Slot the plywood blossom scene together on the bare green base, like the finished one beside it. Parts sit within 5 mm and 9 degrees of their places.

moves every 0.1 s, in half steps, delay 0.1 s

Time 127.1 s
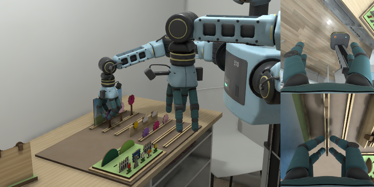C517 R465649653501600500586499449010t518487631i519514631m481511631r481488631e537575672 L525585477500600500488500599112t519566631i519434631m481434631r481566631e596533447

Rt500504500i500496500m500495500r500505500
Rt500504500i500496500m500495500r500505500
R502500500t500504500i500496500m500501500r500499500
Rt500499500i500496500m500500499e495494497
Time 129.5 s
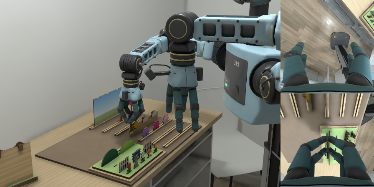C517 R492635603499600500586501448000t518494630i519507630m481506631r481493630e533569668 L525585477500600500488500599112t519566631i519434631m481434631r481566631e596532447

R534550446e470512462
R518550473
R509542491
R506528497
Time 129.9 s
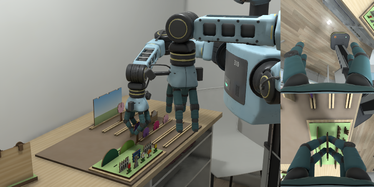C517 R497643593500600500586500448000t518494630i519507630m481506631r481493630e527570662 L525585477500600500488500599112t519566631i519434631m481434631r481566631e596532447

hold
hold
hold
hold
Rt500523485i500465472
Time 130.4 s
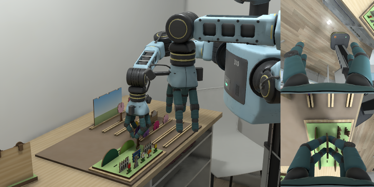C517 R497645593500600499586500449000t518493630i519507630m481506631r481493630e527572662 L525585477500600500488500599112t519566631i519434631m481434631r481566631e596532447

hold
R501500504
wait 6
R500502500498500498500
R500506500497498496500
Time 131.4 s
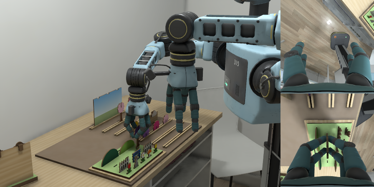C517 R497645593500600499586500449000t518493630i519507630m481506631r481493630e527572662 L525585477500600500488500599112t519566631i519434631m481434631r481566631e596532447

R500508500
R500508500
R502508500
hold
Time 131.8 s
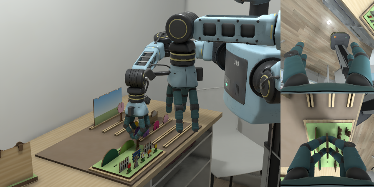C517 R497646593501600498586498449000t518493630i519507630m481506631r481493630e527572662 L525585477500600500488500599112t519566631i519434631m481434631r481566631e596532447

hold
R502502502
hold
hold
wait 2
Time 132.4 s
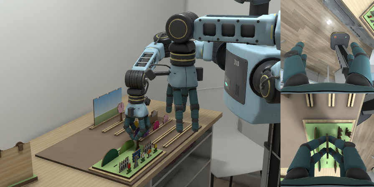C517 R497647593501600498586498449000t518493630i519507630m481506631r481493630e527573662 L525585477500600500488500599112t519566631i519434631m481434631r481566631e596532447

R502504502
R502508502
R502510502
R502510500
R500510500
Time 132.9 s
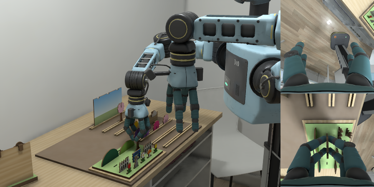C517 R497648593501600498586498449000t518493630i519507630m481506631r481493630e527573661 L525585477500600500488500599112t519566631i519434631m481434631r481566631e596532447

R500510500
hold
hold
R502502502t500518490i500472480m500470480r500530480
R500500502t500506497i500489495m500489495r500511495
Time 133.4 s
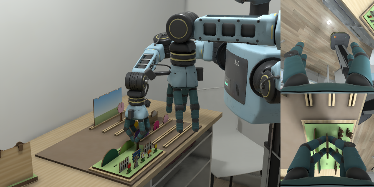C517 R497649593501600498586498449000t518493630i519507630m481506631r481493630e527573661 L525585477500600500488500599112t519566631i519434631m481434631r481566631e596532447

Rt500499500i500501500m500501500r500499500
Rt500497500i500503500m500503500r500497500
R502500502t500496500i500505500m500505500r500495500
R502496502t500486501i500514500m500515500r500486500
R502486502t500488501m500513500
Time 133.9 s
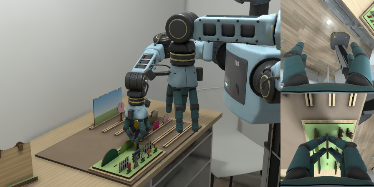C517 R497649593501600498586498449004t518490630i519510630m481510631r481490631e527574661 L525585477500600500488500599112t519566631i519434631m481434631r481566631e596532447

R502472500i500508501m500509500r500492500
R502452500t500498500m500503500
R503436504i500501500
R499428520
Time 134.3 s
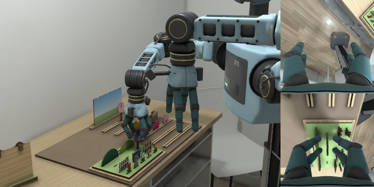C517 R497646593501600498586498449027t518478631i519522631m481522631r481478631e527572662 L525585477500600500488500599112t519566631i519434631m481434631r481566631e596532447

R497430545
R493444582
R492456613
R489470635
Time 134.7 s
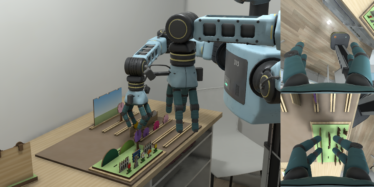C517 R496635598501600498586498449027t518478631i519522631m481522631r481478631e531569667 L525585477500600500488500599112t519566631i519434631m481434631r481566631e596532447

R489480644
R487488648
R487492648502502502500
R488494650
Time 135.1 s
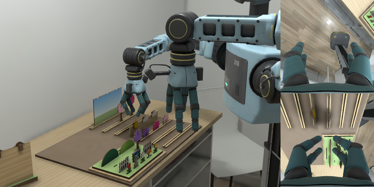C517 R494631620501600497586498449027t518478631i519522631m481522631r481478631e545570678 L525585477500600500488500599112t519566631i519434631m481434631r481566631e596532447

R488494650
R488496650
R488498650504500501500
R488500650
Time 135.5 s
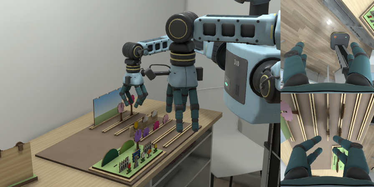C517 R492630643500600498586498449027t518478631i519522631m481522631r481478631e557571684 L525585477500600500488500599112t519566631i519434631m481434631r481566631e596532447

R488500650
R488500650
R488502650
R489506644
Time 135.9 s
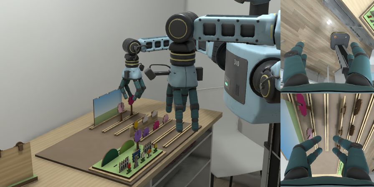C517 R491630666500600498586499449027t518478631i519522631m481522631r481478631e565572687 L525585477500600500488500599112t519566631i519434631m481434631r481566631e596532447

R489510631
R492516601
R495522568504500501500
R498518537
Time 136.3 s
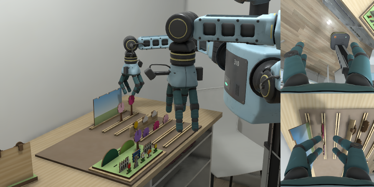C517 R489632687500600498586499449027t518478631i519522631m481522631r481478631e565573687 L525585477500600500488500599112t519566631i519434631m481434631r481566631e596532447

hold
hold
hold
hold
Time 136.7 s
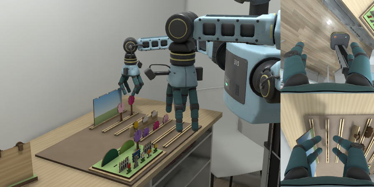C517 R489634692500600500586500449027t518478631i519522631m481522631r481478631e565573687 L525585477500600500488500599112t519566631i519434631m481434631r481566631e596532447

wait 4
R504498497
hold
hold
R502498498
hold
hold
R504516497t500505500i500496500m500495500r500505500
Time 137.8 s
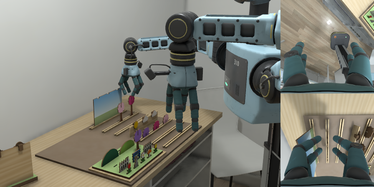C517 R489634692500600500586500449027t518478631i519522631m481522631r481478631e565573687 L525585477500600500488500599112t519566631i519434631m481434631r481566631e596532447

R504532497
R504544499t500505500i500496500m500495500r500505500
R504546499t500505500i500496500m500495500r500505500
R504542499t500505500i500496500m500495500r500505500
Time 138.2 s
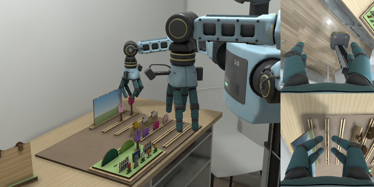C517 R489639692500600500586500449018t518484631i519518631m481517631r481483631e565573687 L525585477500600500488500599112t519566631i519434631m481434631r481566631e596532447

R502536498t500505500i500496500m500495500r500505500
R502526498t500505500i500496500m500495500r500505500
R502518498t500505500i500496500m500495500r500505500
R502510500t500505500i500496500m500495500r500505500
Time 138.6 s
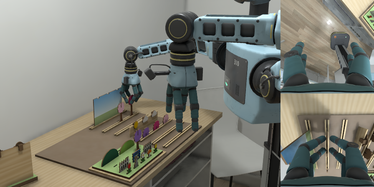C517 R489645691500600500586500449007t518490631i519513631m481511631r481489631e564574686 L525585477500600500488500599112t519566631i519434631m481434631r481566631e596532447

Rt500505500i500496500m500495500r500505500
Rt500499500i500496500m500499500r500505500
Rt500501499i500499499m500497498r500502499
Rt500511494i500484492m500481490r500516491
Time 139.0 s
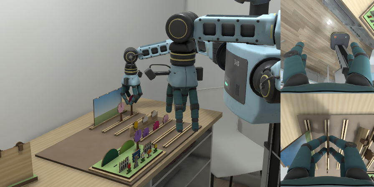C517 R489645691500600500586500449002t518492631i519510631m481510632r481493632e564574686 L525585477500600500488500599112t519566631i519434631m481434631r481566631e596532447

Rt500522488i500471482m500468479r500529480
Rt500526483i500464473m500461470r500537470
R504496499r500536472
R504486499t500524484
R504472497i500465474
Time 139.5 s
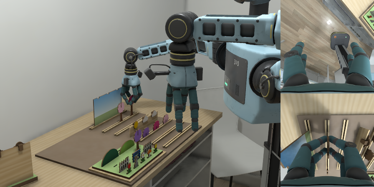C517 R489646692500600500586500449000t518495630i519508630m481508631r481494630e564574686 L525585477500600500488500599112t519566631i519434631m481434631r481566631e596532447

R501448496
R502430488
R502422463
R503426433
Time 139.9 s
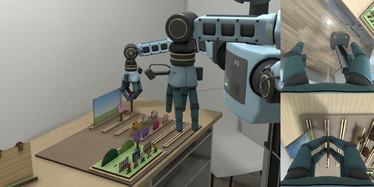C517 R489640691500600500586500449000t518495630i519508630m481508631r481494630e565573687 L525585477500600500488500599112t519566631i519434631m481434631r481566631e596532447

R502440398
R502456376
R502470362
R503480356
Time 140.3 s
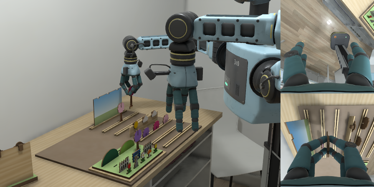C517 R489630679499600500586501449000t518495629i519509630m481508631r481494630e565572687 L525585477500600500488500599112t519566631i519434631m481434631r481566631e596532447

R503486352
R505490351
R505494351e442492477 Le498500500
R505496351
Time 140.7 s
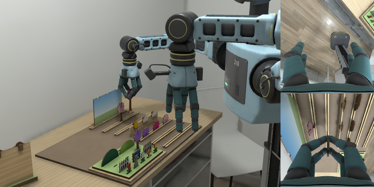C517 R488627656500600501586501449000t518495629i519509630m481508631r481494630e559572685 L525585477500600500488500599112t519566631i519434631m481434631r481566631e596532447

R503498354
R503500354
R503502354
R505502353t500523485i500464473r500536471
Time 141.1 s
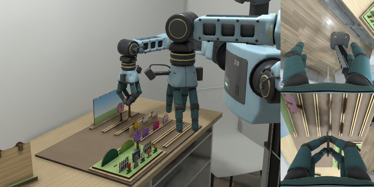C517 R488626633500600501586501449000t518495629i519509630m481508631r481494630e548571680 L525585477500600500488500599112t519566631i519434631m481434631r481566631e596532447

R505504355
R505506355e419496426
R503510356e420496416
R503516356e422496405
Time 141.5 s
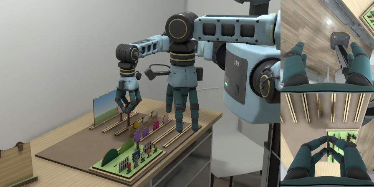C517 R488627610500600501586501449000t518495629i519509630m481508631r481494630e535571670 L525585477500600500488500599112t519566631i519434631m481434631r481566631e596532447

R504524358
R503534364
R502546388
R503556418
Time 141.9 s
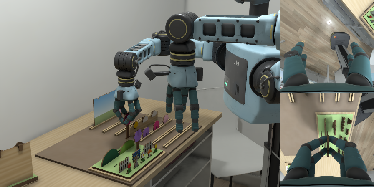C517 R487630588500600501586500449000t518495629i519509630m481508631r481494630e523571655 L525585477500600500488500599112t519566631i519434631m481434631r481566631e596532447

R503554453
R503544479
R503528493
R502514500
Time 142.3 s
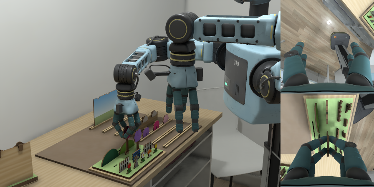C517 R487639577500600501586500449000t518495629i519509630m481508631r481494630e518574647 L525585477500600500488500599112t519566631i519434631m481434631r481566631e596532447

R502506502498500500500
R500500502
Rt500523486
hold
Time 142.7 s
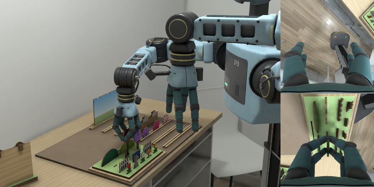C517 R487641577500600500586500449000t518495629i519509630m481508631r481494630e518575646 L525585477500600500488500599112t519566631i519434631m481434631r481566631e596532447

hold
hold
hold
R502500502
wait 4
R503500504
hold
hold
hold
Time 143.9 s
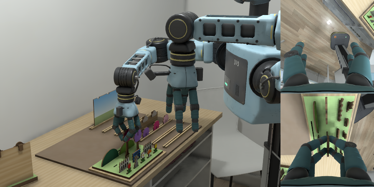C517 R487641577500600500586500449000t518495630i519509630m481508631r481494630e518576647 L525585477500600500488500599112t519566631i519434631m481434631r481566631e596532447

hold
R498502502498498498500
R494506501495496497500
R494510501
R498510500t500522487i500464472
